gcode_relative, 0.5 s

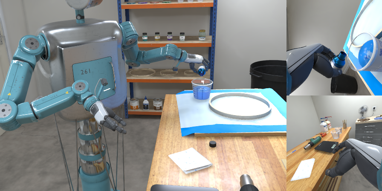R 474 -82 149, 49 62 -61, 79 -61 0, 39, tips 11 7 124, 21 83 125, 5 40 64. L 201 625 157, -8 60 -79, -72 -58 -37, 35, tips 15 -21 124, 21 -71 125, 4 -71 125. Camera 1312 -589 660, -75 54 -37, 60 80 -4

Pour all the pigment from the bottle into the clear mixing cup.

T1 G91 G1 X0.0 Y0.0 Z0.0 A0.0 B0.0 C0.0 S38.9
T2 G91 G1 X-5.9 Y-5.7 Z7.0 A-14.2 B-12.9 C8.7 S20.8
